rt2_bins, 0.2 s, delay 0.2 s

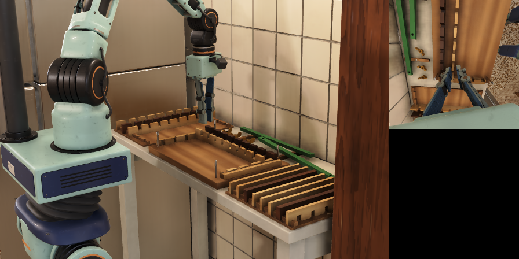R 481 179 97, 0 -1 -100, -94 -33 0, 16. Base. Camera -465 -1295 590, 50 81 -29, 85 -53 -3

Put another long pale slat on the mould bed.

0 126 149 129 127 127 156 225 128 128 128
